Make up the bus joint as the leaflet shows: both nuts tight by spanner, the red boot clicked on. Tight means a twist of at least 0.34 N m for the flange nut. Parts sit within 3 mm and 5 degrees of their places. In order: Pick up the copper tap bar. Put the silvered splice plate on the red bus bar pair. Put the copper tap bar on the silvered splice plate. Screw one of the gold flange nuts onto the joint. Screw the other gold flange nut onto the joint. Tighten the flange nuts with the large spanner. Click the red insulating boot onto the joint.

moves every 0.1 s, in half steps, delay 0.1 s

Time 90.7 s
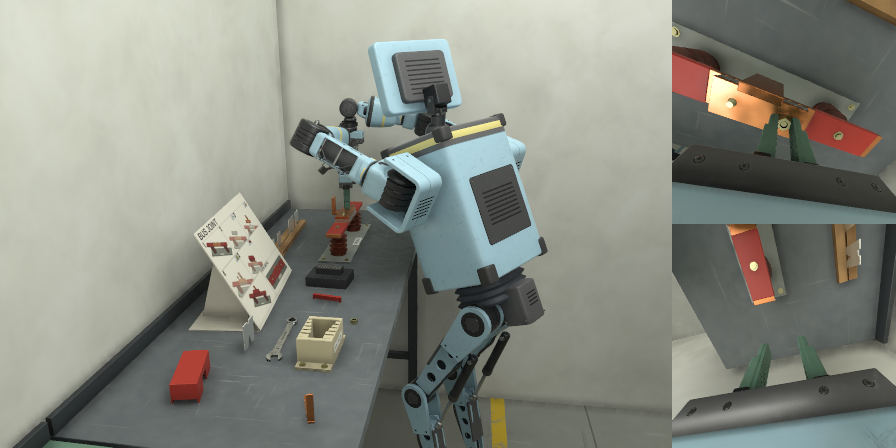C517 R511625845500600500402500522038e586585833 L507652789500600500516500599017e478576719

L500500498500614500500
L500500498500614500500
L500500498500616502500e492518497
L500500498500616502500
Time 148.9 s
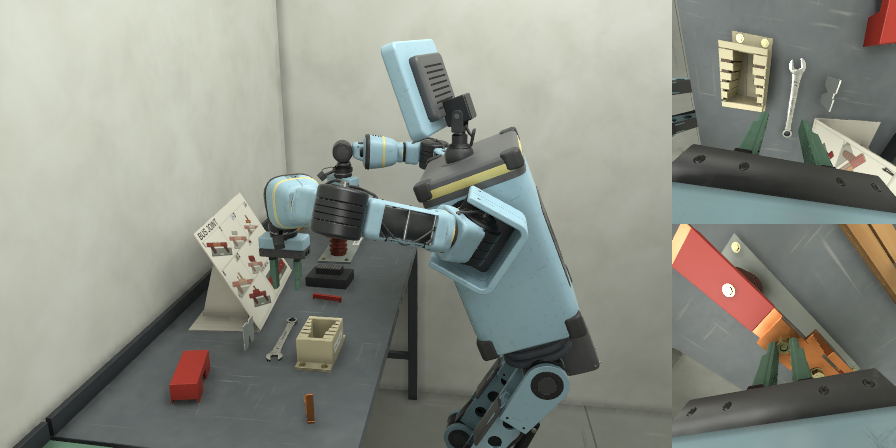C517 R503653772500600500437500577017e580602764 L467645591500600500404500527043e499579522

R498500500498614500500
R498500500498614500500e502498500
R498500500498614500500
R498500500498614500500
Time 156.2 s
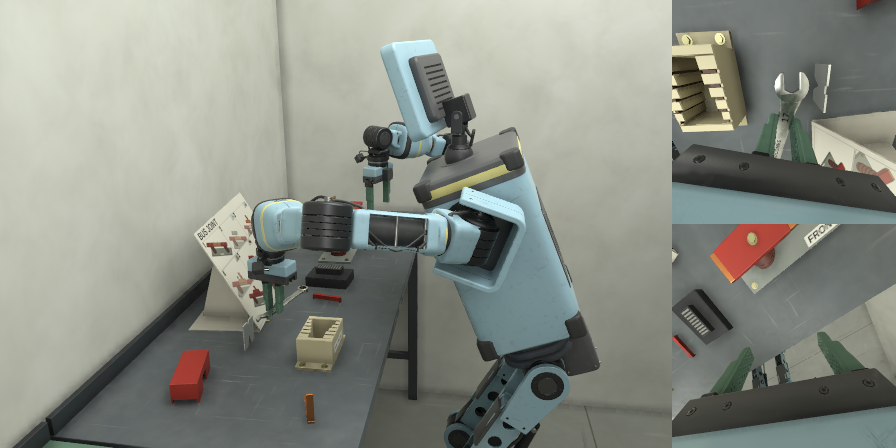C517 R531635729500600500557500582089e596598765 L457659597500600500414500551019e493588529

L486424559500556500500
L488432554500548502500
L490450542500536502500
L494466527500524500500
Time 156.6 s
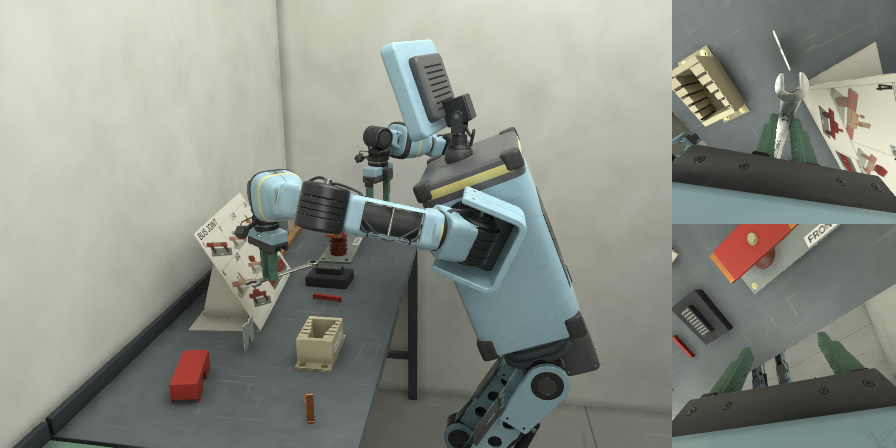C517 R530635729500600500557500582089e596598765 L455643609500600500440500580019e491582539

L496482513500512500500
hold
hold
hold
B500499498
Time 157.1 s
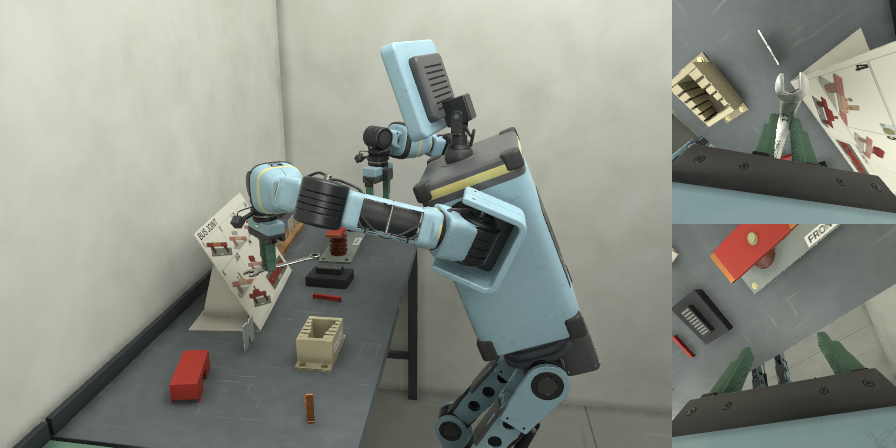C517 R530635729500600500557500582089e596598765 L454640612500600500446500584019e490580543

B501496493
B501491485
B502486477
B503481469
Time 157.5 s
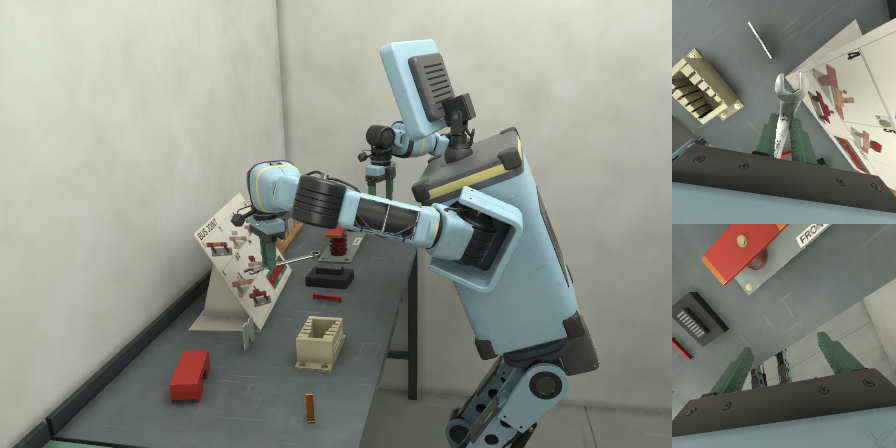C517 R534635733500600500559499581089e600598767 L454640618500600500449500586019e489580547

B503477461
B503474455
B504471450
B504468445
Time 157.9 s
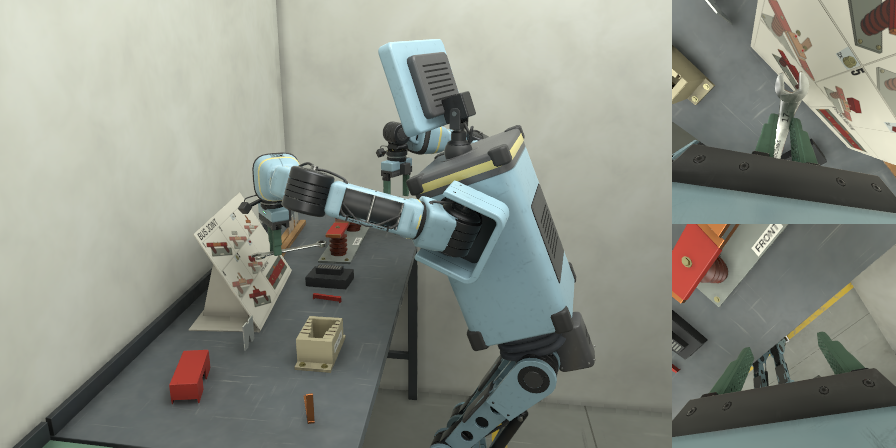C517 R550635750500600500568500573089e617598775 L457640645500600500459500591019e483580568

B504465441
B504463438
B504462436
B504462434
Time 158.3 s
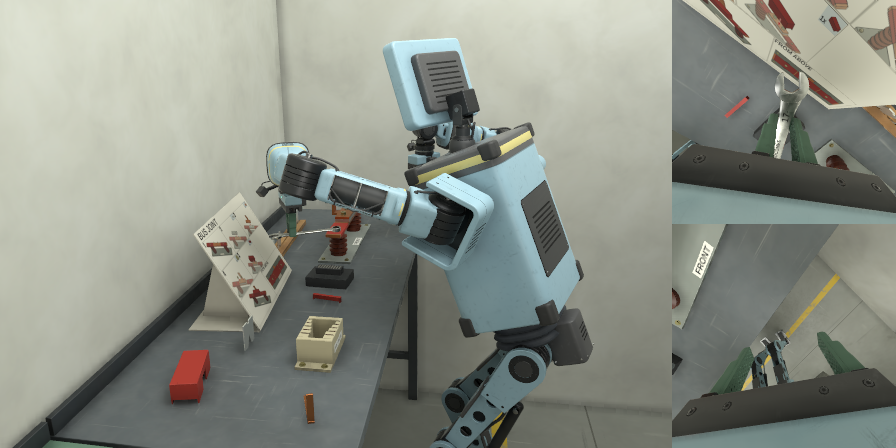C517 R576635771500600500580500560089e646598783 L466640685500600500476500597019e479580603

B504462435
B504463437
B504464439
B503465441
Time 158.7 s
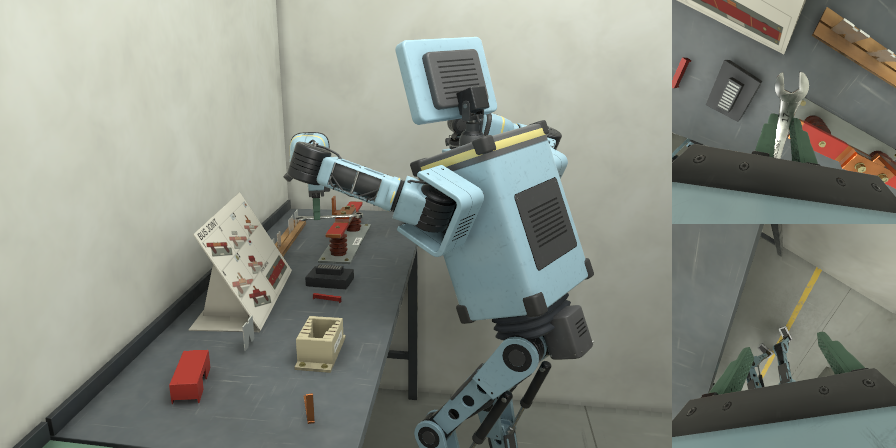C517 R609635788500600500590500543089e680598787 L485640725500600500495500600019e481580642

B503468445
B503471451
B504475457
B503478463
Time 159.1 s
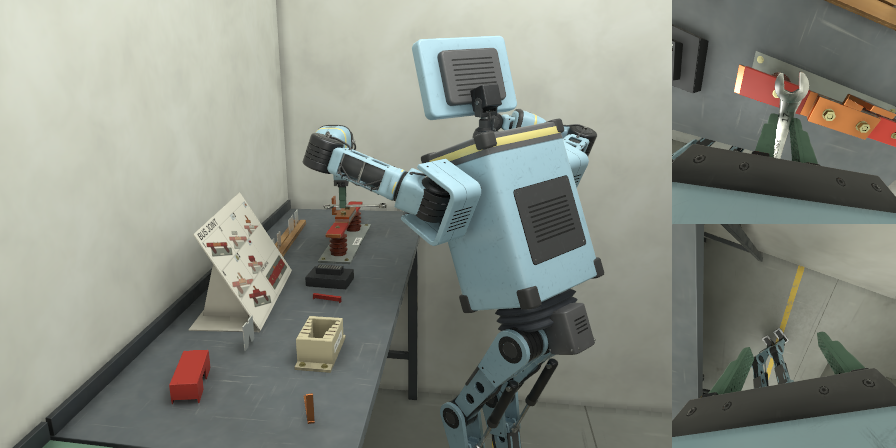C517 R639635797500600500596500528089e709598784 L505640754500600500511500599019e489580674

B502483470
B502487478
B502492486
L498500498 B501496494
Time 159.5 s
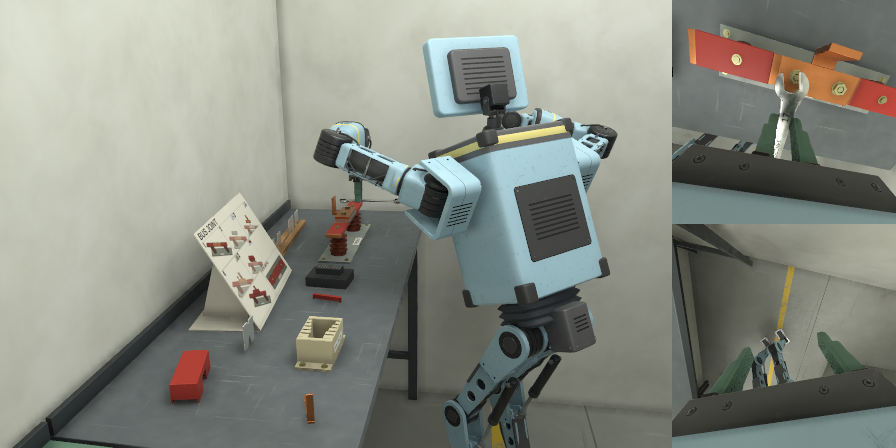C517 R654635800500600500598500520089e725598781 L518640768499600500519500598019e496580692

L498500498500500498500
hold
hold
hold
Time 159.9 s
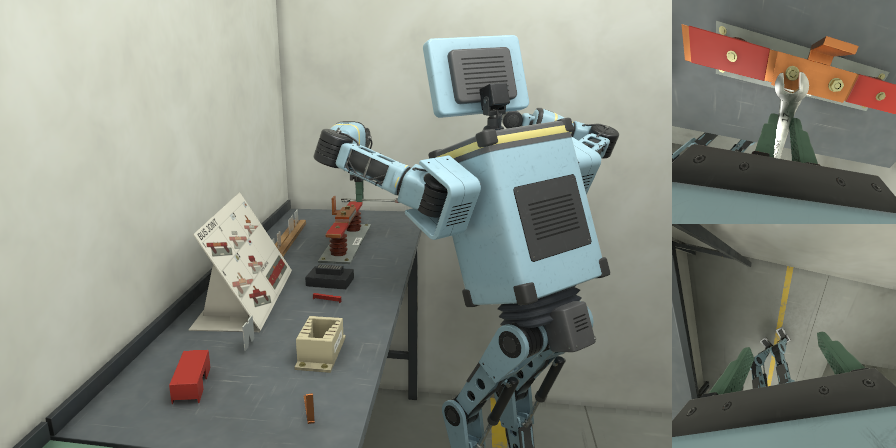C517 R655635800500600500598500520089e727598780 L518640768500600500520500598019e496580694

hold
L496510515
L492522527500502500500
L491532538500502502500
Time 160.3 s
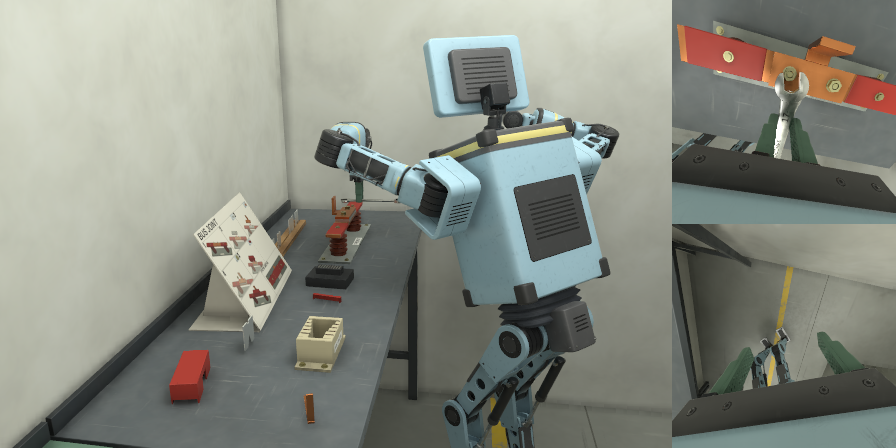C517 R655635800500600500598500520089e727598780 L518642770500600500520500598019e497581695

L490532542500502502500
L491526536500502502500
L495518523
L497508510
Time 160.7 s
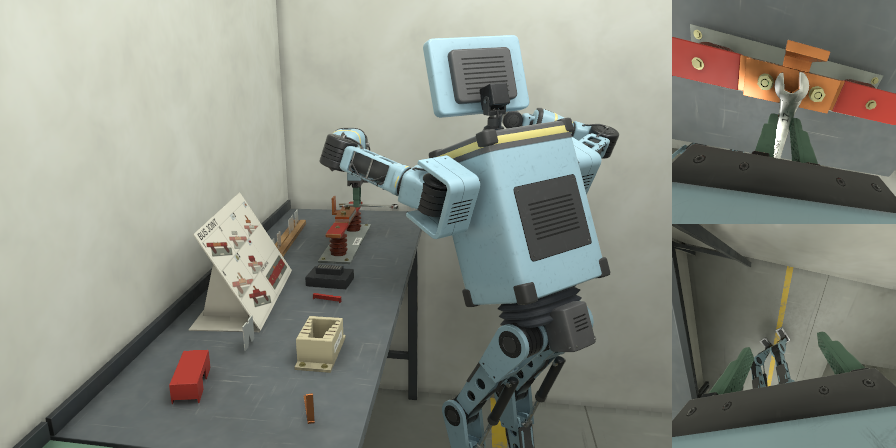C517 R655635800500600500598500520089e727598780 L516648778499600500522500598019e500585702

hold
hold
hold
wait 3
L506498515500486500500
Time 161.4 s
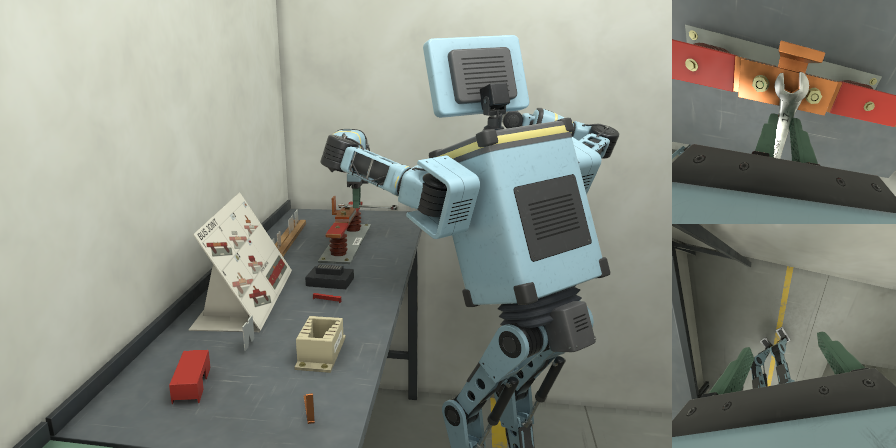C517 R655635800500600500598500520089e727598780 L516649779499600500522500598019e501586703

L513498532500470500500
L521500545500460498500
L522500551500454498500
L522500553502450500500
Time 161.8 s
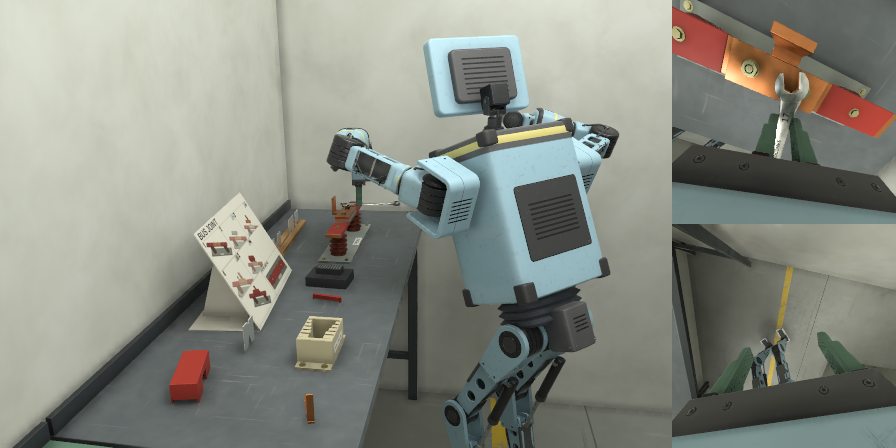C517 R655635800500600500598500520089e727598780 L519648786500600500499500600019e505587708

L522500553502450500500
L522498553500450500500
L519500550500454500500
L513510534502468500500
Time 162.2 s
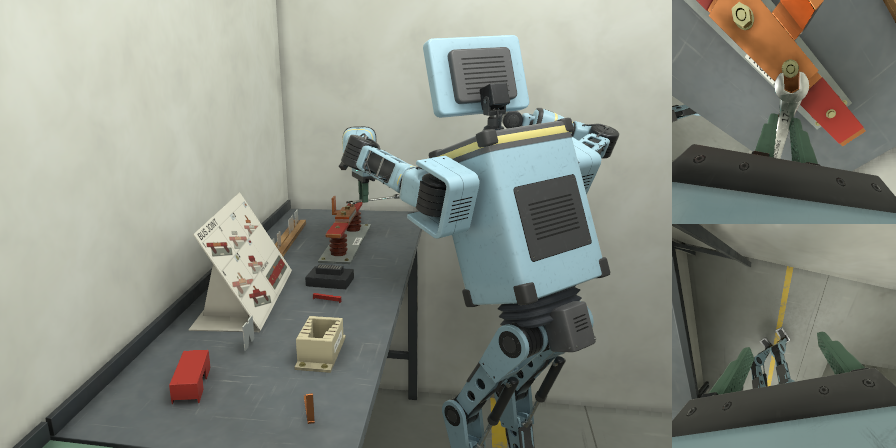C517 R655635800501600500598500520089e727598780 L523648797500600500463500593019e516589719

L505518518502482500500
L494516501
L489508494
L491502493
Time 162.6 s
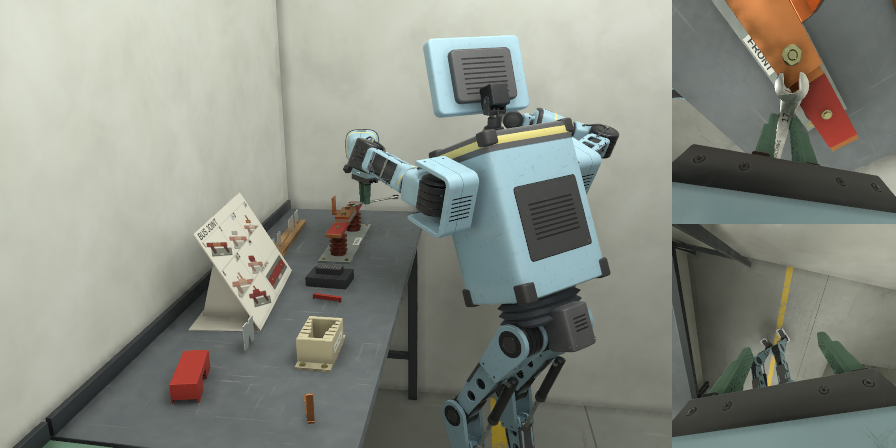C517 R655635800500600500598500520089e727598780 L524652801500600500452500588019e522593723

L495500497
hold
L500498500
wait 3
L500498498
L497498496
